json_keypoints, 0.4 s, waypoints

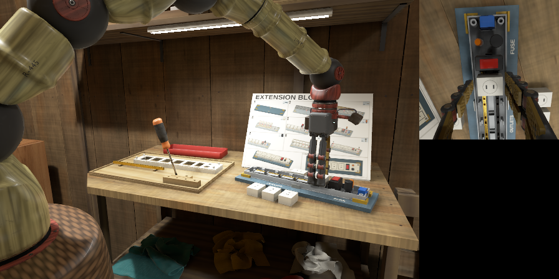R 731 -270 857, 1 -1 -100, -100 -3 -1, 60. Base. Camera -48 -530 1130, 74 64 -21, 65 -76 -2
{"arm": {"points": [730.0, -269.6, 976.6, 770.6, -269.0, 856.8, 691.0, -271.4, 856.3]}, "base": [0.0, 0.0, 0.000]}

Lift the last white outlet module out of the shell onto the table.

{"arm": {"points": [728.7, -268.9, 976.7, 746.3, -269.4, 856.9, 713.7, -270.4, 856.6]}}
